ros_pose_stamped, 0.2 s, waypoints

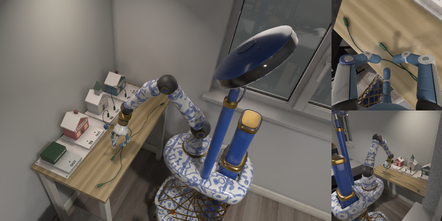R 476 218 73, 2 44 -90, 22 -88 -43, 30, tips 0 -23 132, 20 12 132, -20 12 132. Base. Camera -134 962 1277, 29 -67 -68, -88 -47 9
pose: {position: {x: 0.4759, y: 0.2183, z: 0.0734}, orientation: {x: -0.968, y: -0.104, z: -0.037, w: 0.224}}
gripper: {position: 0.0303}
thumb: {thumb_x: 0.0000, thumb_y: -0.0231, thumb_z: 0.1323}
index: {index_x: 0.0203, index_y: 0.0116, index_z: 0.1322}
middle: {middle_x: -0.0198, middle_y: 0.0117, middle_z: 0.1323}
base: {forward: 0.0000, left: 0.0000, turn_left: 0.000}

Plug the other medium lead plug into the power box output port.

pose: {position: {x: 0.4708, y: 0.2309, z: 0.0585}, orientation: {x: -0.964, y: -0.052, z: -0.013, w: 0.261}}
gripper: {position: 0.0304}
thumb: {thumb_x: 0.0000, thumb_y: -0.0230, thumb_z: 0.1323}
index: {index_x: 0.0215, index_y: 0.0129, index_z: 0.1319}
middle: {middle_x: -0.0202, middle_y: 0.0122, middle_z: 0.1325}
base: {forward: 0.0006, left: 0.0004, turn_left: 0.000}
